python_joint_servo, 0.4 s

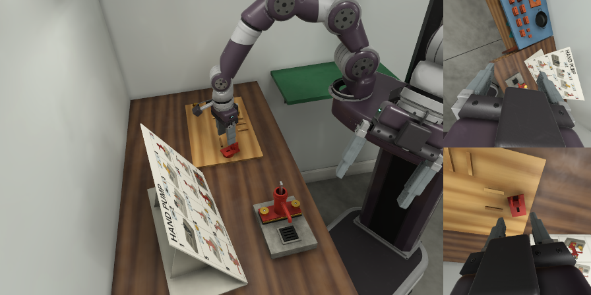R joints 36 27 34 88 0 33 153, 383 -426 93, 0 0 -100, 15 99 0, 54. L joints -6 11 -6 104 0 41 36, 518 140 402, 51 -5 -86, 42 -86 30, 94. Torso joints 694. Base. Camera 909 292 815, -43 -62 -66, -78 63 -8
right.servo_j([0.634, 0.464, 0.585, 1.527, -0.002, 0.569, 2.662])
right.gripper.move(0.054)
left.servo_j([-0.103, 0.187, -0.103, 1.809, 0.001, 0.714, 0.622])
left.gripper.move(0.094)
torso.move(0.694)
base.move(0.000, 0.000, 0.000)

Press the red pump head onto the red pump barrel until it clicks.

right.servo_j([0.631, 0.496, 0.596, 1.513, -0.001, 0.542, 2.663])
left.servo_j([-0.104, 0.188, -0.104, 1.808, -0.001, 0.716, 0.624])
